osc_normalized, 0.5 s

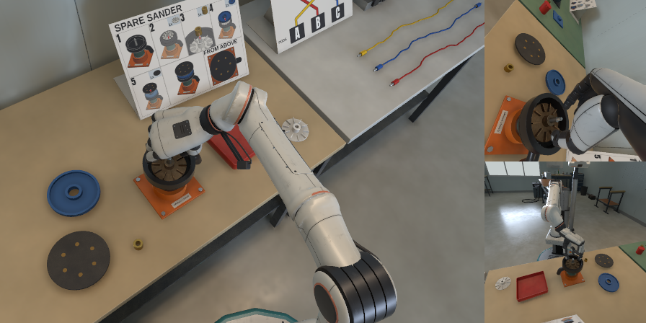R 622 219 186, 32 5 -94, -8 100 3, 31, tips 21 30 177, 21 102 178, 9 62 106, -14 57 94, -31 56 84. Camera 96 302 1093, 45 -25 -86, -24 -96 15

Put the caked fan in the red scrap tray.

[0.000, -0.003, -0.203, 0.000, 0.000, 0.000, 0.55, 0.000, 0.000, 0.000, 0.000, 0.000, 0.000, 0.000, 0.000, 0.000, 0.000, 0.000, 0.000, 0.000, 0.000, 0.000]
